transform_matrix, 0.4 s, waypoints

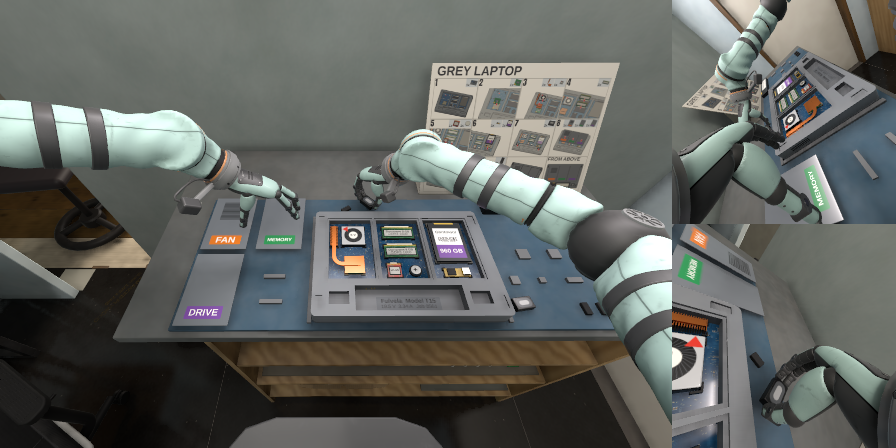R 618 -78 39, 0 0 -100, 75 66 0, 32, tips 13 16 104, 20 61 105, 5 61 105. L 497 126 114, 0 0 -100, -26 96 0, 81, tips 13 10 103, 20 -89 104, 5 -89 105. Base. Head 0 43. Camera 141 0 525, 64 0 -77, 0 -100 0
right matrix: -0.663 0.749 0.002 0.618 0.749 0.663 -0.004 -0.078 -0.004 -0.002 -1.000 0.039; gripper: 0.032; thumb: 0.013 0.016 0.104; index: 0.020 0.061 0.105; middle: 0.005 0.061 0.105
left matrix: -0.965 -0.263 0.000 0.497 -0.263 0.965 -0.002 0.126 0.001 -0.002 -1.000 0.114; gripper: 0.081; thumb: 0.013 0.010 0.103; index: 0.020 -0.089 0.104; middle: 0.005 -0.089 0.105
base: 0.000 0.000 0.000
head: -0.001 0.752

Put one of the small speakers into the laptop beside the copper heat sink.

right matrix: -0.791 0.612 0.006 0.563 0.612 0.790 -0.030 -0.061 -0.023 -0.020 -1.000 0.085; gripper: 0.017; thumb: 0.014 0.027 0.103; index: 0.019 0.056 0.105; middle: 0.005 0.056 0.104
left matrix: -0.965 -0.263 0.000 0.496 -0.263 0.965 -0.001 0.126 0.000 -0.001 -1.000 0.115; gripper: 0.080; thumb: 0.013 0.010 0.104
